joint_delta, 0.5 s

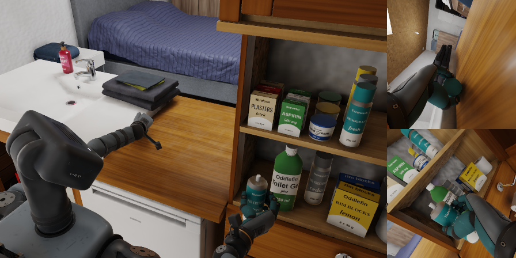R joints 51 106 -77 140 -32 -53 -150, 441 -334 128, 90 44 0, 44 -90 1, 49, tips 16 16 124, 21 79 125, 4 80 125, -12 79 122, -27 76 110. L joints 87 6 -115 16 45 -36 41, 753 259 6, 36 58 -73, -92 8 -38, 39, tips 15 -18 124, 25 -70 125, 6 -75 125, -10 -41 58, -21 -40 52. Torso joints 671. Camera -250 -459 777, 77 36 -53, 42 -91 0

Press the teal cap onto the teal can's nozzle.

R500506501505469545523485t503549480i499471493m500485497r501492499l500499500 L599613494786454373605485t504465489i497519494m499519494r499499498l500499499
